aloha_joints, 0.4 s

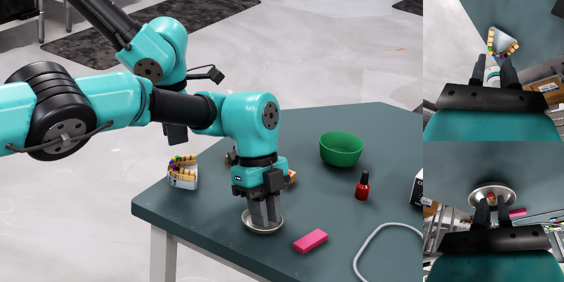R joints -9 90 29 -43 71 -71, 862 -151 24, 5 -34 -94, 99 13 0, 17. L joints -14 64 76 -32 40 26, 781 70 100, 16 -3 -99, -19 -98 0, 30. Camera 248 -1014 757, 43 76 -49, 88 -46 6
[-0.241, 1.125, 1.319, -0.565, 0.692, 0.462, 0.32, -0.155, 1.574, 0.501, -0.744, 1.239, -1.243, 0.18]

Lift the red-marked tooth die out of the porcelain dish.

[-0.241, 1.125, 1.319, -0.565, 0.692, 0.462, 0.32, -0.155, 1.574, 0.500, -0.744, 1.239, -1.243, 0.08]
